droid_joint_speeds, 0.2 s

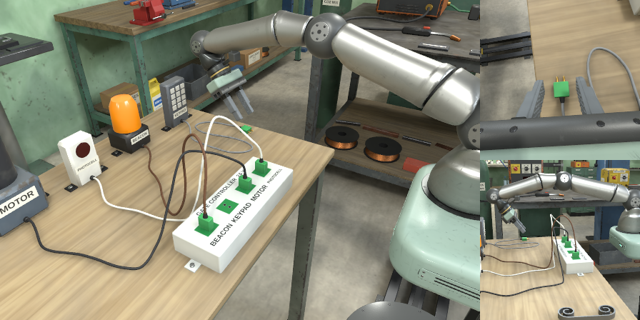R joints 14 70 26 40 -20 112 8, 619 -57 60, -62 5 -78, 8 100 0, 43. Torso joints 497. Base. Camera 119 736 535, 45 -69 -56, -84 -54 -2

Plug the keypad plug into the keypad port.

[-0.02, 0.06, 0.00, -0.10, 0.00, 0.07, -0.04, 0.61, 0.000, 0.000, 0.000, 0.00]
